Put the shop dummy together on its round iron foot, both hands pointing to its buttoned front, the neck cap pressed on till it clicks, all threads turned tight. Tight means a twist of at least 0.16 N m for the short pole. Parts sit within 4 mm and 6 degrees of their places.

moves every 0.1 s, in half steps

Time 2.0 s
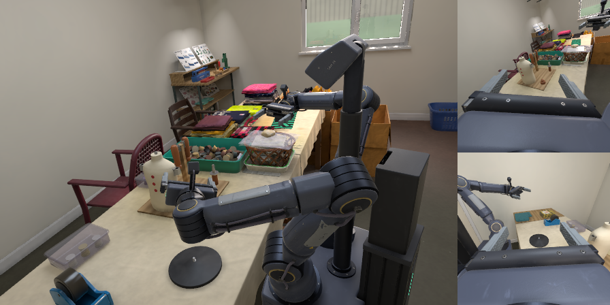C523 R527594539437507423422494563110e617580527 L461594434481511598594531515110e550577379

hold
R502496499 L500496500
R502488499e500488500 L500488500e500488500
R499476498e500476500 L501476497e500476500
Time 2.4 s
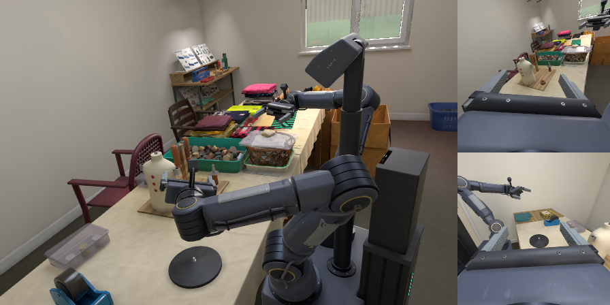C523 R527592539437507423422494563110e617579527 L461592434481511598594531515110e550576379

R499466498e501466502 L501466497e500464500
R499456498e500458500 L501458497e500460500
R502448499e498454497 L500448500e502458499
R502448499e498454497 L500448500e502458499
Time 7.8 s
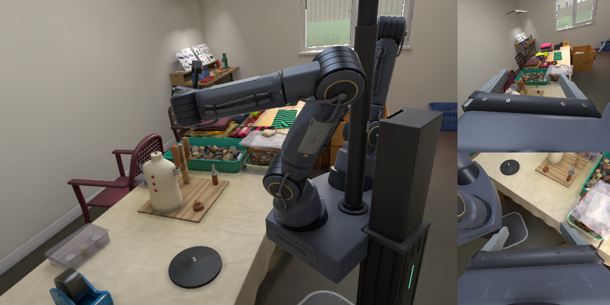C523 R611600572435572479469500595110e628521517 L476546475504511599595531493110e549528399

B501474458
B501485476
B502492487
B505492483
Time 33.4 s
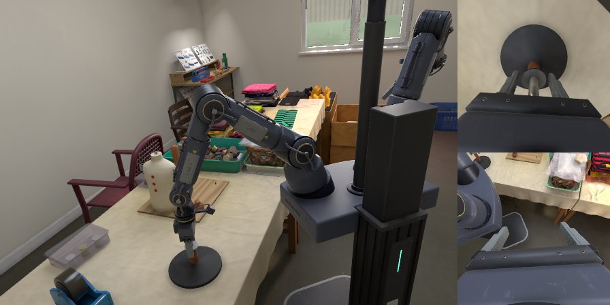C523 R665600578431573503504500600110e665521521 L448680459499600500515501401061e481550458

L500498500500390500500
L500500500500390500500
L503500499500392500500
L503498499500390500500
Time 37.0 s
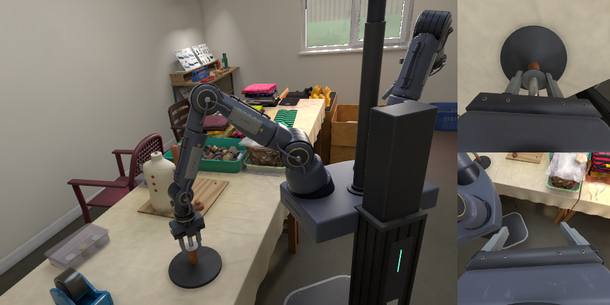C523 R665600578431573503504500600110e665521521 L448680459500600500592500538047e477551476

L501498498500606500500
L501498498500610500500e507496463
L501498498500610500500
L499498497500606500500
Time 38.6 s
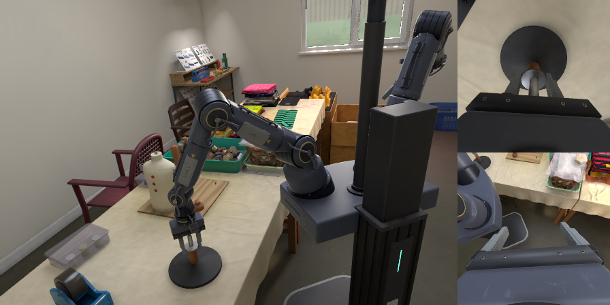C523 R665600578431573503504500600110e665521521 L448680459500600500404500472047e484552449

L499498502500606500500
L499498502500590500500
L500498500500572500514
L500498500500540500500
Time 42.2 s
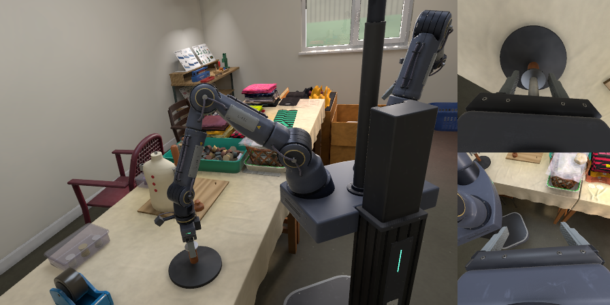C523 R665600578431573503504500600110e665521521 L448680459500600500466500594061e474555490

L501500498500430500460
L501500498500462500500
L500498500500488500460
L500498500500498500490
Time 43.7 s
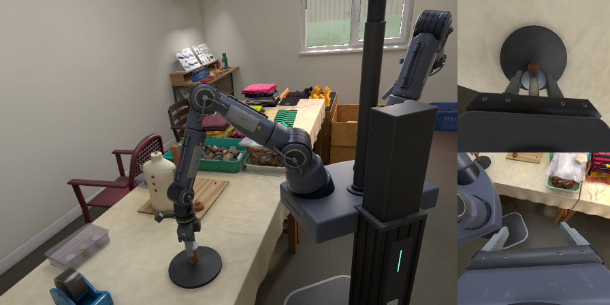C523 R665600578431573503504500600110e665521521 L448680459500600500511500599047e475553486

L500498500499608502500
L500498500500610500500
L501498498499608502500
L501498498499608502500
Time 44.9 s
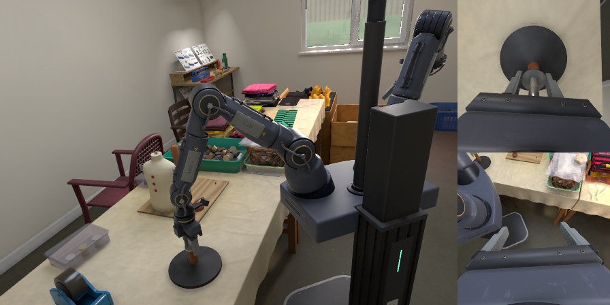C523 R665600578431573503504500600110e665521521 L448680459501600500554500416047e479550465

L498498499501606503500
L498498499501606503500
L498498499502610501500
L500498500502610501500
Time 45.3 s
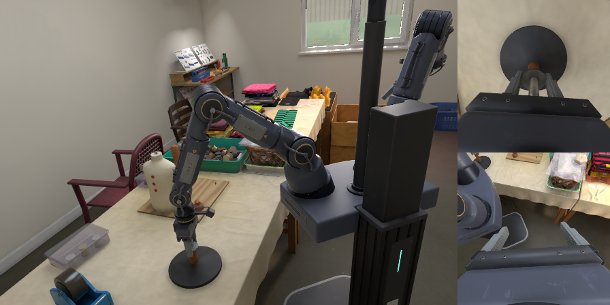C523 R665600578431573503504500600110e665521521 L448680459500600500477500403047e480550459

L500498500502610501500
L500498500500606500500e511508461
L500498500500608500500
L500498500500610500500
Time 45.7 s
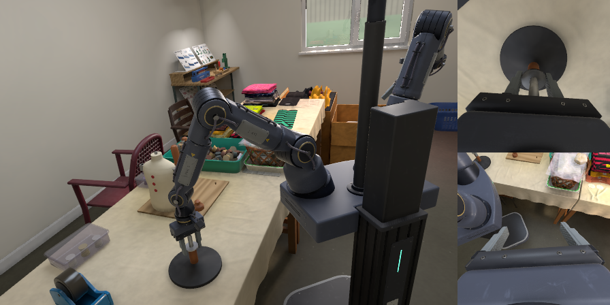C523 R665600578431573503504500600110e665521521 L448680459500600500413500451047e483552451

L500498500500608500500
L500498500500606500500
L500498500500592500500
L500498500500570500514
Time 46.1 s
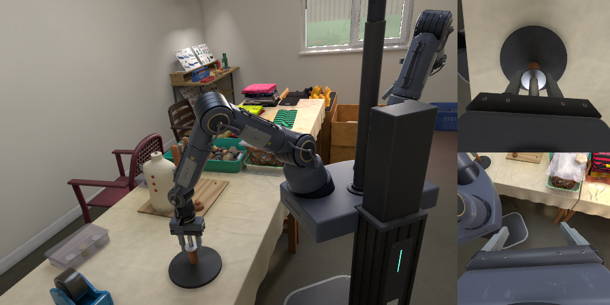C523 R665600578431573503504500600110e665521521 L448681459500600500403500524047e484554445

L500498500500542500500
hold
hold
hold
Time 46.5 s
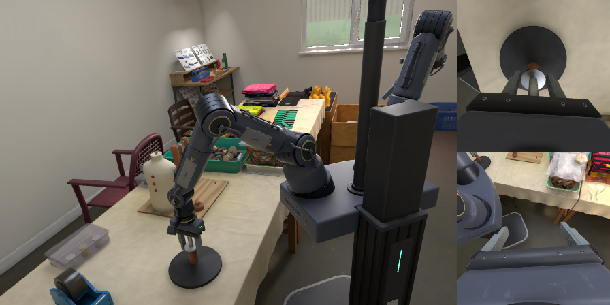C523 R665600578431573503504500600110e665521521 L448680459499600500409499542061e485554444

hold
L503500499501494498500
L502500501501472498500
L502500501500444500500
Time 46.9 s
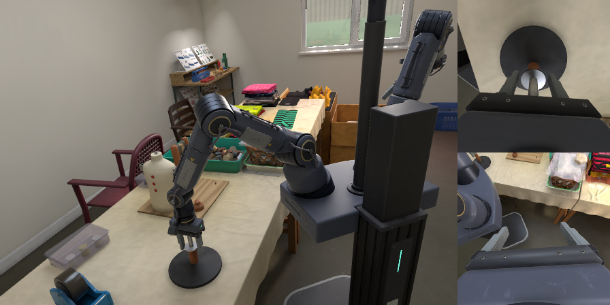C523 R665600578431573503504500600110e665521521 L448681459500600500406500533061e485554444

L502500501500418500500
L502500501500400500500
L500498500500394500500e493492528
L500498500500390500500
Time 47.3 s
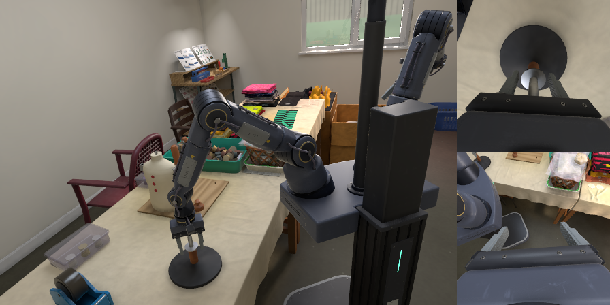C523 R665600578431573503504500600110e665521521 L448681459500600500406500465061e483552450

L503498499500390500500
L502498501500390500500
L500498500500390500500
L500500500500390500500
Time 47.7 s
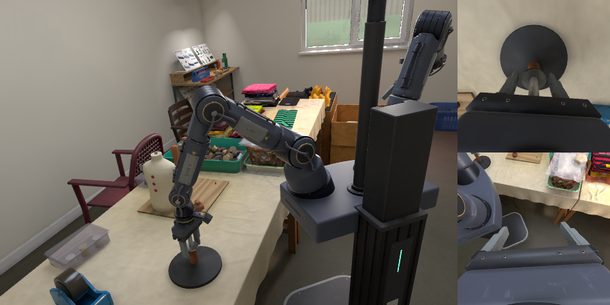C523 R665600578431573503504500600110e665521521 L448681459500600500453500412061e481551458

L500500500500392500500
L502498501500390500500
L501498498500390500500
L503498499500390500500e494500522
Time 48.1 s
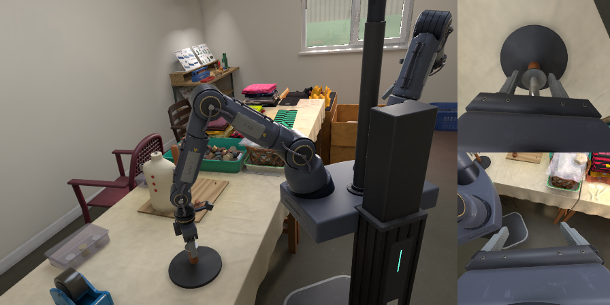C523 R665600578431573503504500600110e665521521 L448680459500600500533500406061e479550465

L502500501502392501500
L500500500502392501500
L501498498501392498500
L500498500501390498500
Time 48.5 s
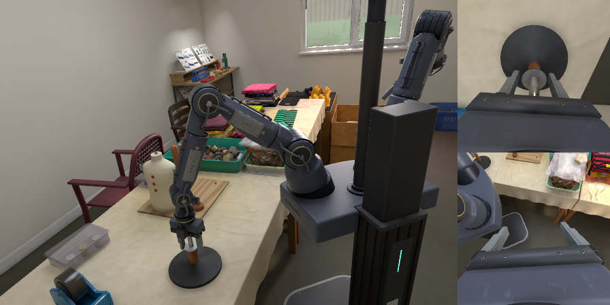C523 R665600578431573503504500600110e665521521 L448680459500600501595500470061e478550470

L502500501500394500500
L503500499500392500500
L503498499500390500500
L500498500500390500500
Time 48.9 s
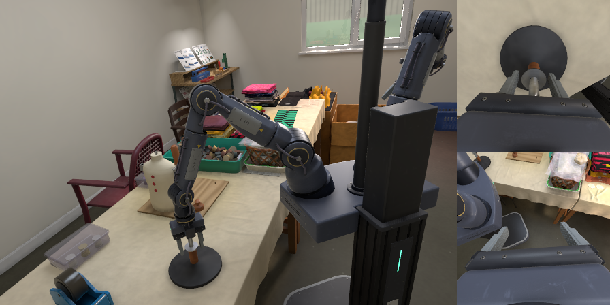C523 R665600578431573503504500600110e665521521 L448680459500600501588500548061e476551478

L500500500500388500500
L501500498500390500500
L501498498500392500500e495508529
L500498500500390500500
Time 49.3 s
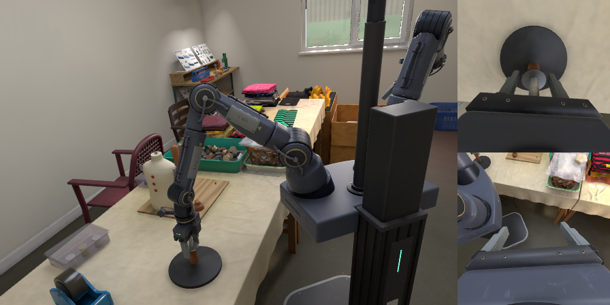C523 R665600578431573503504500600110e665521521 L448680459500600500524500597061e475553485

L502500501500390500500
L502500501500396500460
L501498498500408500460
L501500498500430500460
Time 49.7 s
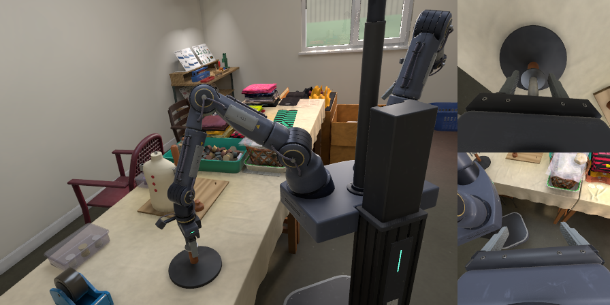C523 R665600578431573503504500600110e665521521 L448680459499600500450500587056e474556492

L501500498500460500460
L502500501500486500490
L502500501500498500490
L502500501501500498490
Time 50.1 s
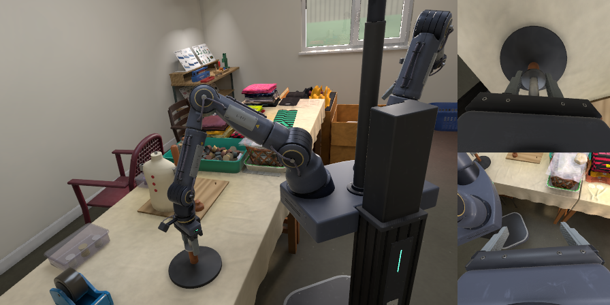C523 R665600578431573503504500600110e665521521 L448680459500600500435500576047e473557494

hold
hold
L502500501500502500500
hold
hold
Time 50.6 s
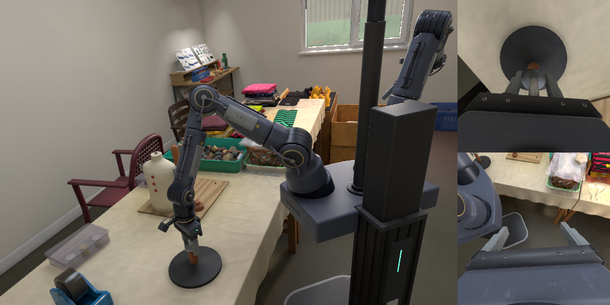C523 R665600578431573503504500600110e665521521 L448680459500600500435500576047e473557494

L502500501500528500500
L502500501500558500500
L502500501500582500500
L502500501500600500500e505486462
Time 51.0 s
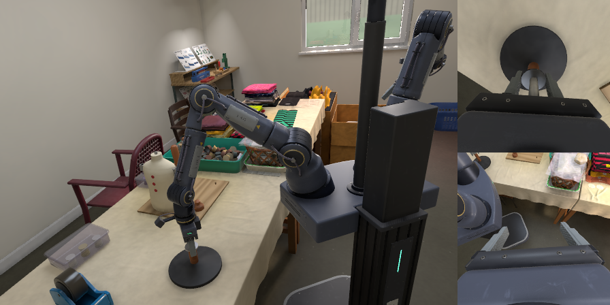C523 R665600578431573503504500600110e665521521 L448680459500600500477500597047e474555491

L502500501500608500500
L502500501500608500500
L503500499500610500500
L503500499500610500500
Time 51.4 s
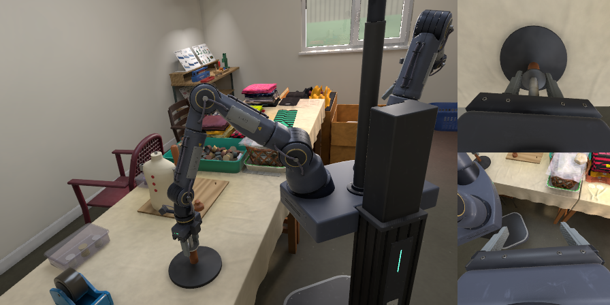C523 R665600578431573503504500600110e665521521 L448680459500600500555500584047e475552483

L501500498500608500500
L501500498500608500500
L501500498499608502500
L501500498499608502500e508494461
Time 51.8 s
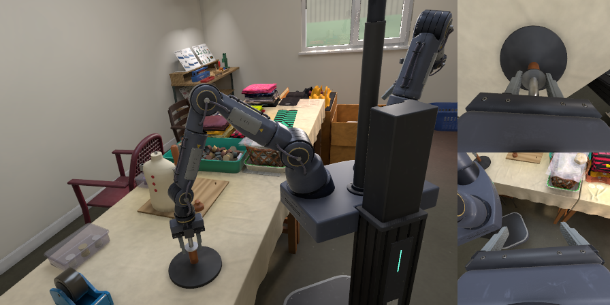C523 R665600578431573503504500600110e665521521 L448681459500600500598500518047e476551477

L501500498500606500500
L501500498500608500500
L499500497500592500500
L499500497500574500500
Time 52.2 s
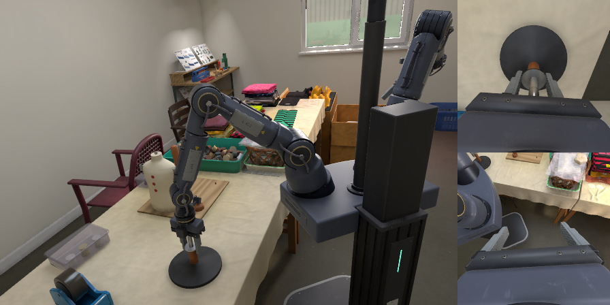C523 R665600578431573503504500600110e665521521 L448681459500600500586500449048e478550470

L500500500500560500500
L500500500500550500500
L500500500502540501500
L502500501500532500500
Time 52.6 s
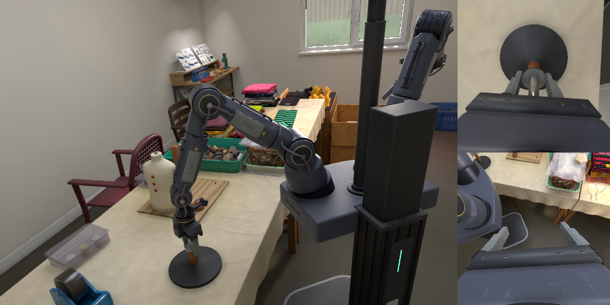C523 R665600578431573503504500600110e665521521 L448681459500600500566500425048e478550467

L502500501500520500500
L502500501500510500500
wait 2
L500500500500504500525
hold
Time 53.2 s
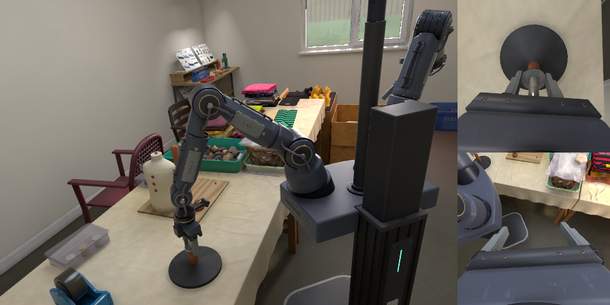C523 R665600578431573503504500600110e665521521 L448681459500600500562500421047e478550466

hold
hold
hold
hold
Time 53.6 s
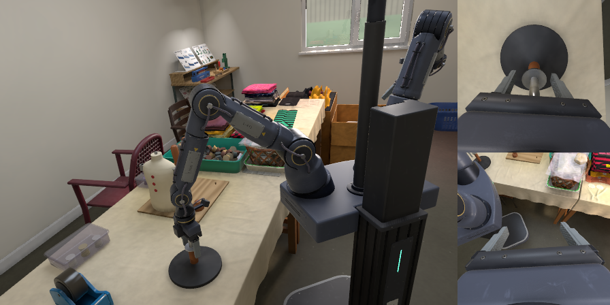C523 R665600578431573503504500600110e665521521 L448681459500600500560500420072e478550466

hold
hold
L503486499
L503462499
L502436501
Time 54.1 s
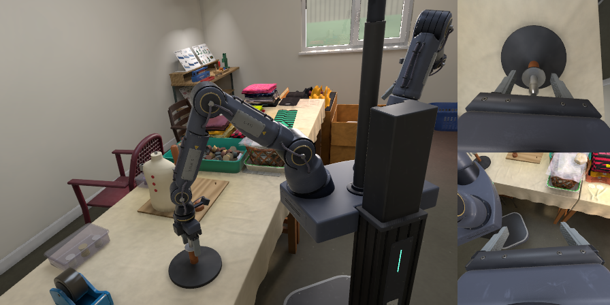C523 R665600578431573503504500600110e665521521 L448677459500600500560500420072e480548467

L499420502500498500500
L496420512501494498507
L489426530504486496500
L482440549505476494500
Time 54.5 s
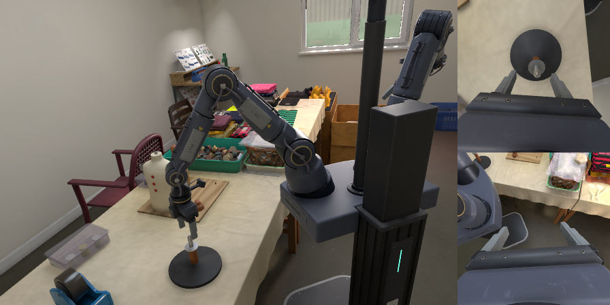C523 R665600578431573503504500600110e665521521 L447661462501600501564500424072e490537470

L475452564505468494500e514488516
L473458574508464493500
L471458577510464494500
L471460577510464494500
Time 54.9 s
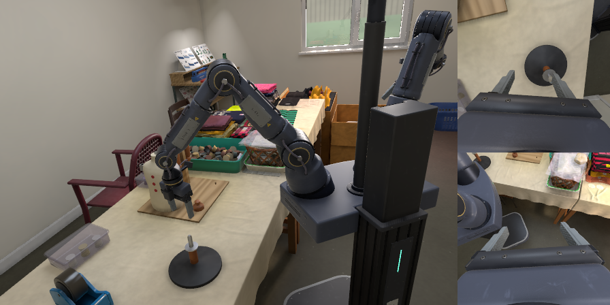C523 R665600578431573503504500600110e665521521 L441651477505600507581500442079e492535474

L470458579510462494500
L471458577511462496500
L469458576511464496500
L469458576511464496500
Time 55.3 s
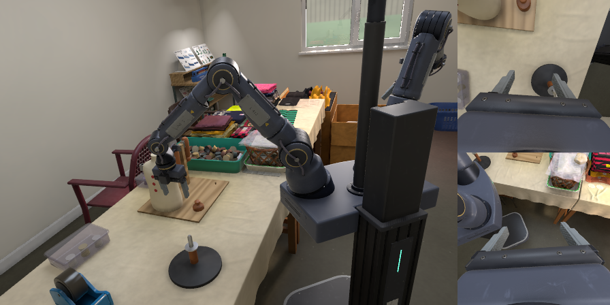C523 R665600578431573503504500600110e665521521 L435643492505599515593500464079e492535478

L468458578513462497500
L468458578512462499500
L468456578511462501500
L468456578511464501500
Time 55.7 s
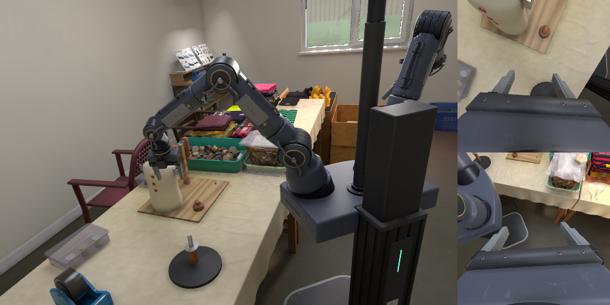C523 R665600578431573503504500600110e665521521 L428634510502597524600500492079e492535482

L467456575513464502500
L466456577513462502500
L467458575513464502500
L467458575512464504500
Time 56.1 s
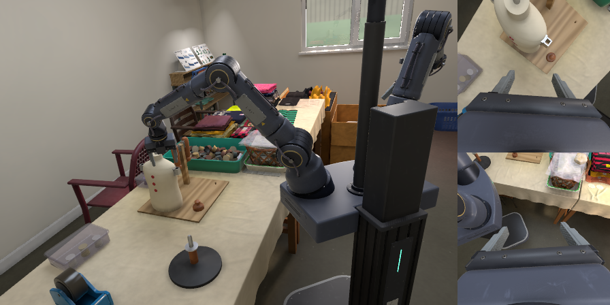C523 R665600578431573503504500600110e665521521 L420624529492594532597500523079e492535486

L466456573509462504500e497502519
L466456573509462504500
L467458571511464505500
L469470567511468505500
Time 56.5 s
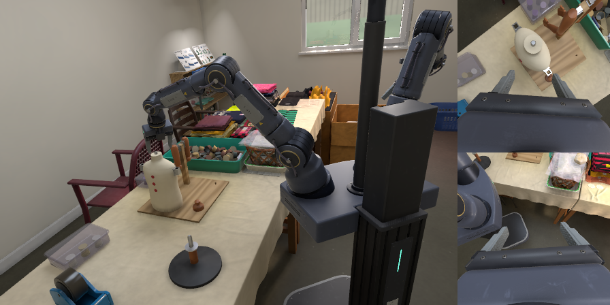C523 R665600578431573503504500600110e665521521 L412615545480592535588500548079e491536492

L470492557506474505500
L475512546504484504500
L481526529503492504500
L489524513
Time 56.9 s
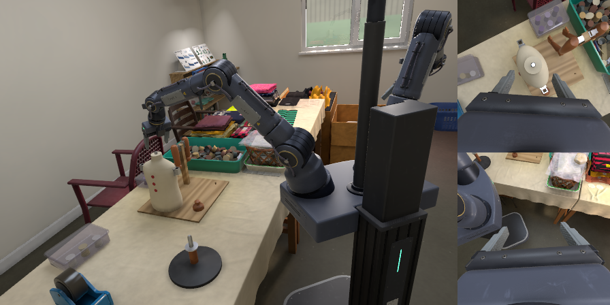C523 R665600578431573503504500600110e665521521 L407615555474590535580501559079e488540499

L496510503500500500500
hold
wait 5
L502498496
hold
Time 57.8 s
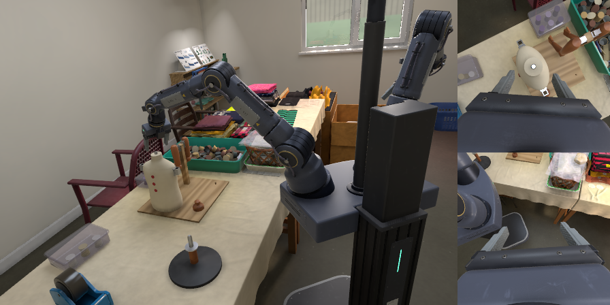C523 R665600578431573503504500600110e665521521 L406618556473590535580501560079e487541499

hold
hold
L498512504
L494528508500498500500
L490538511
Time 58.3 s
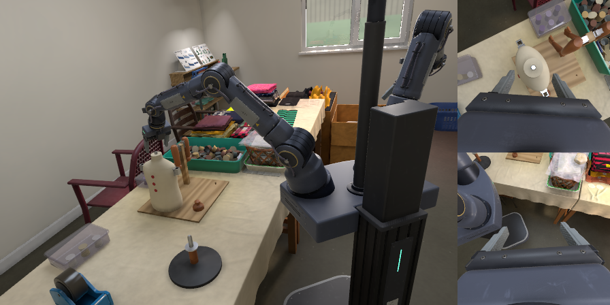C523 R665600578431573503504500600110e665521521 L406621557473590534580501560079e486542501

L488538512502498501500
L489538513
L492534512502498501460
L493526510500500500460
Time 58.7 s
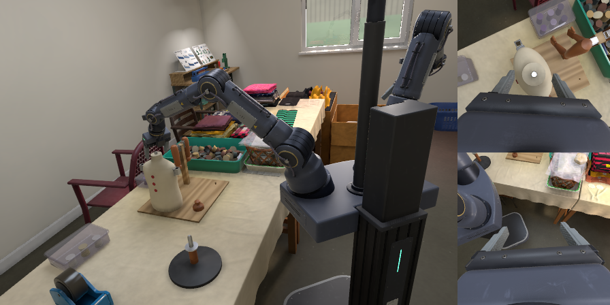C523 R665600578431573503504500600110e665521521 L403629560473590535579500561079e483547504

L495520506500500500460
L498512504
hold
L501498498500500500460
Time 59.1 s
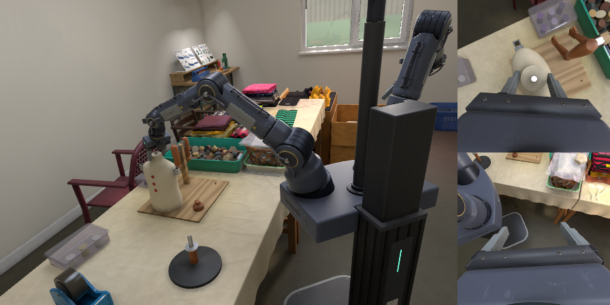C523 R665600578431573503504500600110e665521521 L402633561473590535579500561053e481549505

L501496498500500500460
L501496498500500500490
L501496498500500500490
L503496499500500500490
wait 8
L503494499
hold
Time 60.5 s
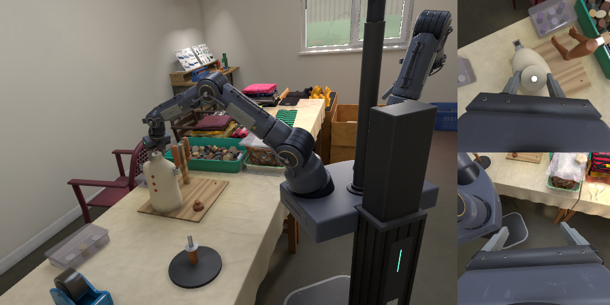C523 R665600578431573503504500600110e665521521 L402633561473590534579500561053e481549505

hold
hold
L501472498
L502448496
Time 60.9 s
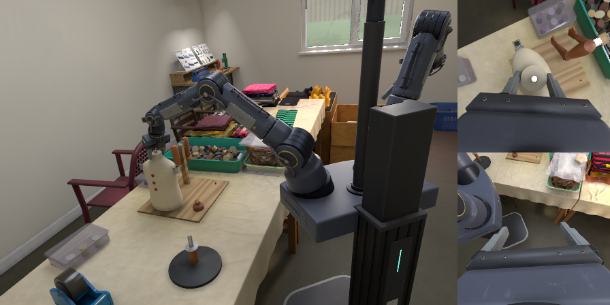C523 R665600578431573503504500600110e665521521 L402631561474590534579500561053e482549505

L504426487502502501500
L511420470502506501500
L512430448501510503500
L517450428499512502500
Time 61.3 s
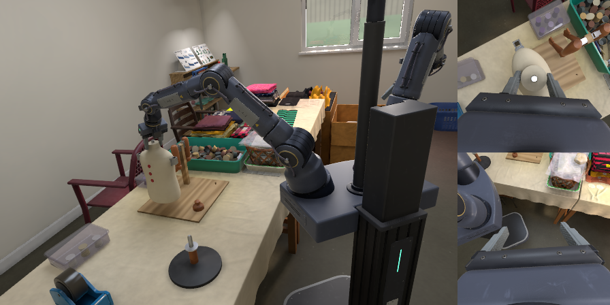C523 R665600578431573503504500600110e665521521 L404616553475590536582500557053e486542500

L523462413500514500500
L525466403500516500500
L524468396500516500500
L524470396500514500500
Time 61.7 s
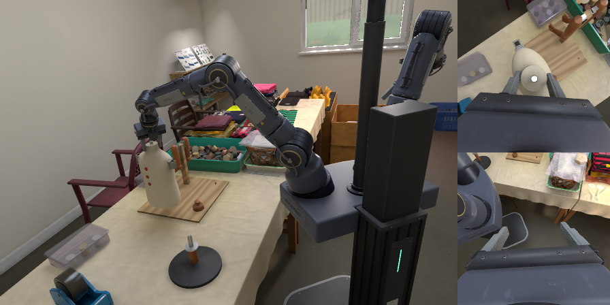C523 R665600578431573503504500600110e665521521 L409609532480590539588500547053e492535488

L525470394500512500500
L524472396500508500500
L523474395500506500500
L522474393
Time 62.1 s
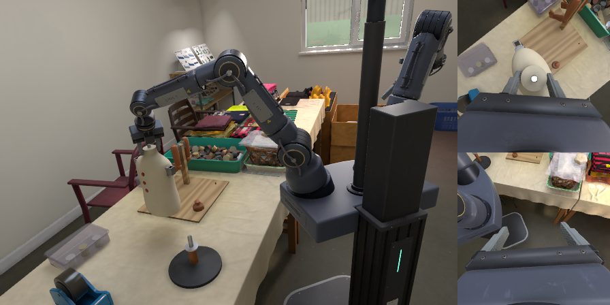C523 R665600578431573503504500600110e665521521 L413605513482590541591499542053e498530479

L523474391
L522476393499502502500
L522476393
L522476393
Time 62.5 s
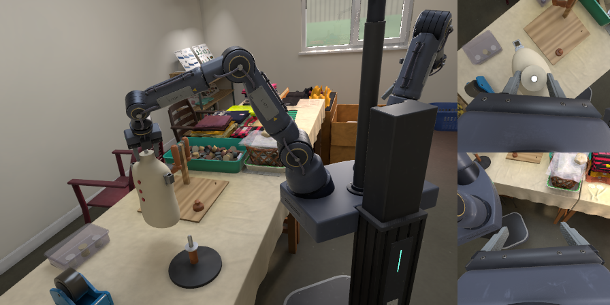C523 R665600578431573503504500600110e665521521 L418600487482590541591500541053e503528475

L523476395498500499500
L522476393498502499500
L521476394e495506479
L522476393
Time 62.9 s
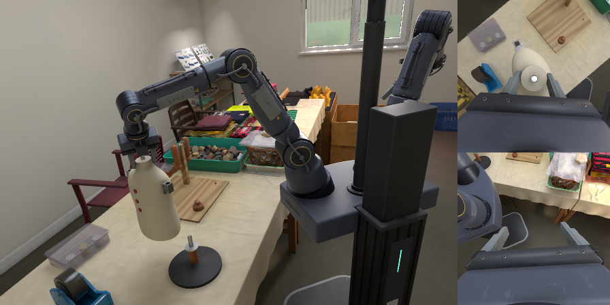C523 R665600578431573503504500600110e665521521 L422595464483590541592499539053e503528472

L521476394
L520478396499502502500
L521478399
L520480410
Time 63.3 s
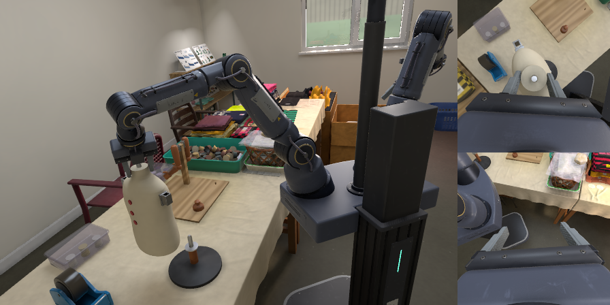C523 R665600578431573503504500600110e665521521 L426592445483590541592500538053e498532467

L516484432500500500500
L510488456
L506492478
hold
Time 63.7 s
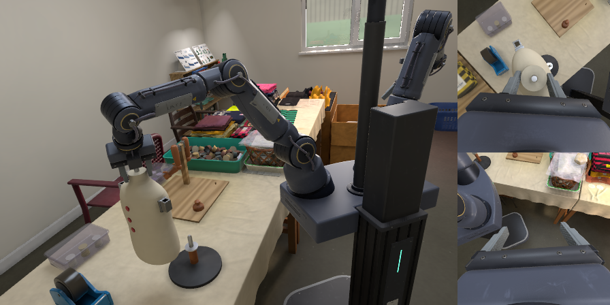C523 R665600578431573503504500600110e665521521 L428590434483590541592500538053e495535463

L502496501
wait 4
L502496501
hold
hold
hold
L515496519
